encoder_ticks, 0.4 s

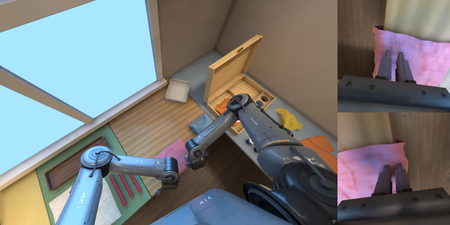R joints 56 33 -123 121 -56 -50 68, 154 -153 13, 0 0 -100, -97 -23 0, 14. L joints 58 0 -122 111 -72 -40 127, 137 4 33, 0 0 -100, 97 23 0, 14. Torso joints 516. Base. Head -25 67. Camera 213 -24 845, 36 -17 -92, -42 -91 0
2689,2423,645,3429,1415,1481,2821,14,2712,2047,664,3308,1225,1588,3489,14,516,0,0,2048,1768,2806

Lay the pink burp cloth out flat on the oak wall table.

2688,2422,645,3427,1417,1482,2820,14,2776,2122,676,3320,1274,1636,3396,14,516,0,0,2048,1768,2806
